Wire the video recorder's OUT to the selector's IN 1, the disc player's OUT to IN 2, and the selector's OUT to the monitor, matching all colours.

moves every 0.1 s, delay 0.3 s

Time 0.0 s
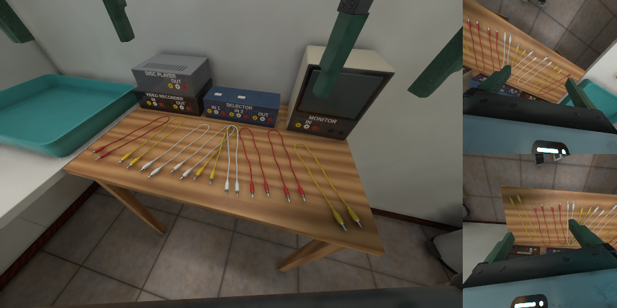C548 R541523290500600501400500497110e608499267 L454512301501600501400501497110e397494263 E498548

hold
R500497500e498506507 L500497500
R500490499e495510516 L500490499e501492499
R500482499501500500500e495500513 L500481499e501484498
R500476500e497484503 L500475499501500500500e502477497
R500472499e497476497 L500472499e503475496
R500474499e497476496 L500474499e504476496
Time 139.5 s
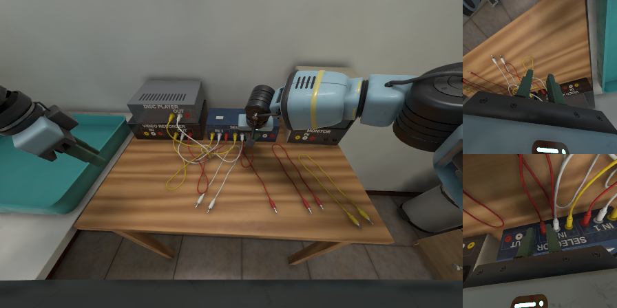C549 R522604359502591540400500506028e578532293 L425570303519596519430500572029e358538242 E500549

R545469461496512501500 L567511496501537497500
R547474460496512500500 L566513496500536497500
R549476460496512500500e543485467 L565514496500536497500e545507547
R550479459496513501500e543489463 L564516496500536497500e550508543
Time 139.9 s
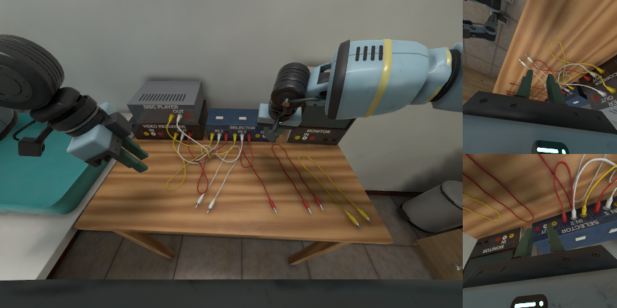C549 R539587343507593536402499522028e599518282 L456573301529595505483500599029e371538265 E500549

R550482458496513501500e543497461 L563517496500536497500e555511540
R550485458495513501500e544511461 L563519496499536497500e560514536
R550488458495513501500e542518459 L562521496499535497500e564515530
R547491462496512501500e538523460 L561522496499535498500e567515524
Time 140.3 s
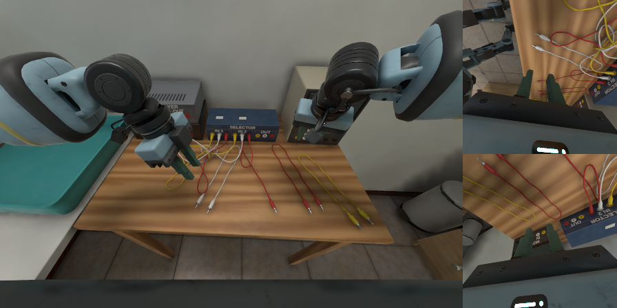C549 R560577325512595530408499539028e618513267 L483580299531594488536500593029e393541284 E500549

R540493466497511501500 L559524495499535498500e572514518
R531497473498509501500 L557526496499534498500
R522498481498506501500 L555528497499533498500
R513500489498503500500 L549529497499529499500
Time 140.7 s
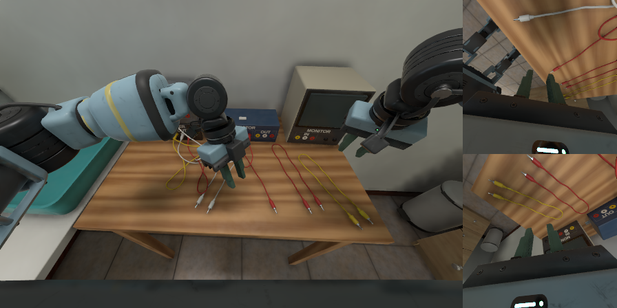C549 R580572308514596522416500555028e633522250 L510589297523593470579501562029e422547295 E500549

R506500496 L540529498499524499500
R501500499 L528526499500517499500
L515521500500510499500
L506515501501504500500
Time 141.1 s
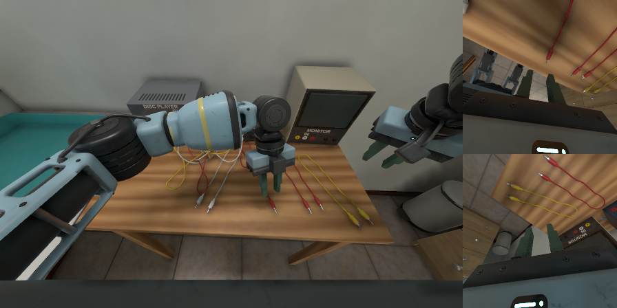C549 R586572303515597520420500559028e637525243 L529600295510592461596500527029e446553295 E500549

L502507501501501500500
hold
hold
hold
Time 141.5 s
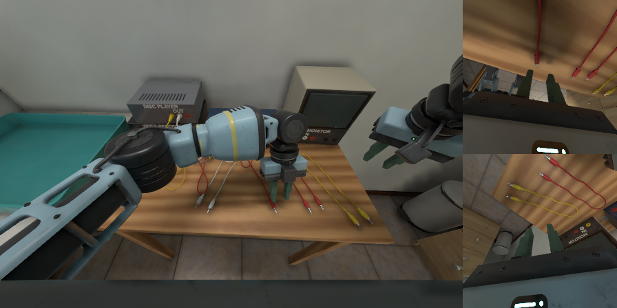C549 R586572303515597520420501559028e637525243 L535608295505591460599500513029e459557291 E500549

L498502501500497500500
L495505501500493500500e490500503
L493511500500490500500
L492517500500488500500
R500500500 L494521500499491500500
